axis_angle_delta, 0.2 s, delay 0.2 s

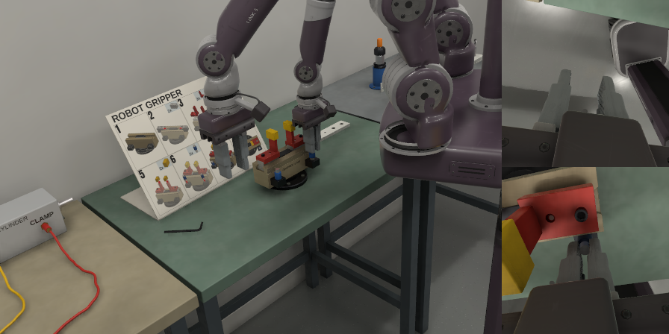R 384 -111 91, 0 1 -100, -41 -91 -1, 10. L 377 333 270, -1 -1 -100, -41 -91 1, 32. Base. Camera -99 1131 764, 42 -77 -47, -90 -42 -12

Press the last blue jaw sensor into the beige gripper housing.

right position: 0.0 0.0 -0.9; rotation: 0.76 -0.59 0.26 0.2; gripper: 0.0
left position: 0.0 0.0 0.0; rotation: 0.99 0.10 0.04 0.1
base: 0.0 0.0 0.0
